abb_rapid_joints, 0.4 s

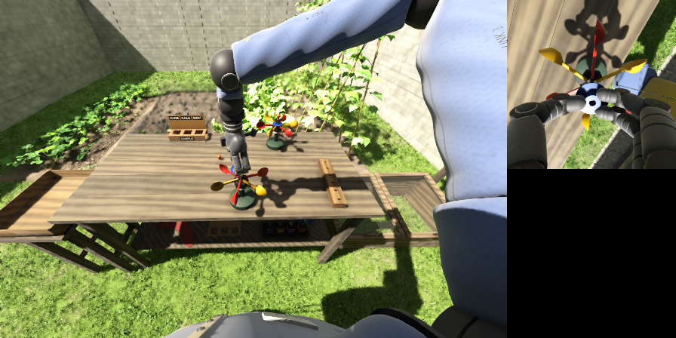R joints 118 17 -111 115 -68 20 -14, 630 34 1037, -2 -1 -100, -93 -36 2, 14, tips 0 -20 158, 15 17 160, -15 16 160. Torso joints 688. Base. Camera 139 -6 1507, 72 -3 -70, -5 -100 0
MoveAbsJ [117.7,17.1,-111.1,115.4,-67.9,19.7,-14.3], vmax, fine, tool0;
g_MoveTo 14.1;
Set_thumb [0.0,-20.0,157.9];
Set_index [15.2,16.7,160.0];
Set_middle [-15.2,16.3,159.9];
Set_torso [687.9];
Set_base [0.0,0.0,0.0];

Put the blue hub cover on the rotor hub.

MoveAbsJ [116.2,17.6,-112.1,115.5,-67.5,17.9,-15.1], vmax, fine, tool0;
g_MoveTo 0.1;
Set_thumb [0.0,-16.9,156.8];
Set_index [15.2,13.5,158.4];
Set_middle [-15.2,12.7,158.4];
